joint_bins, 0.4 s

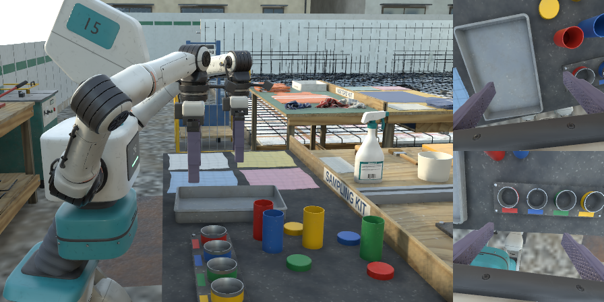R joints 152 43 -111 109 -41 100 -119, 321 -190 236, 0 0 -100, 0 -100 0, 128. L joints 131 17 -103 80 -51 98 -119, 437 63 212, 0 0 -100, 0 -100 0, 128. Torso joints 216. Base. Camera 363 -1300 558, 3 97 -24, 100 -3 0

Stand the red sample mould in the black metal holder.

128 128 128 128 128 128 128 255 128 128 128 128 128 128 128 255 128 138 128 145
